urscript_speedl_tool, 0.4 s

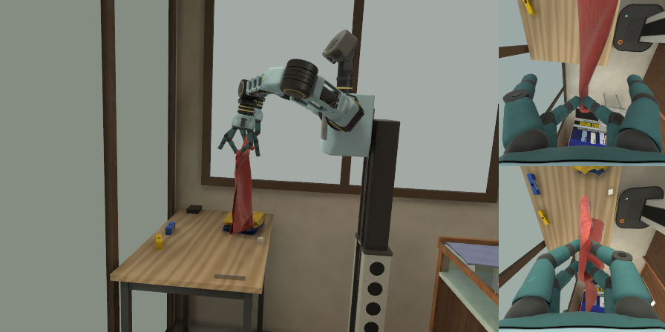R -2 148 1655, -20 98 -5, 97 19 -15, 0, tips 19 -5 132, 19 10 132, -19 8 132, -19 -8 132. L -32 171 1391, -14 99 2, 99 14 -7, 112, tips 19 71 129, 19 -70 129, -19 -8 128, -19 8 128. Base. Camera 1450, 1 16 99, 100 -4 0

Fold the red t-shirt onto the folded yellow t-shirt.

speedl(in_tool([0.007, 0.009, -0.033, 0.02, 0.23, -0.02]), a=5) # right
rq_move(254) # right
set_thumb([0.000, 0.000, 0.000]) # right
set_index([0.000, 0.000, 0.000]) # right
set_middle([0.000, 0.000, 0.000]) # right
set_ring([0.000, 0.000, 0.000]) # right
speedl(in_tool([-0.009, 0.021, 0.042, 0.00, 0.00, 0.00]), a=5) # left
rq_move(0) # left
set_thumb([0.000, 0.000, 0.000]) # left
set_index([0.000, 0.000, 0.000]) # left
set_middle([0.000, 0.000, 0.000]) # left
set_ring([0.000, 0.000, 0.000]) # left
set_base([0.000, 0.000, 0.000])
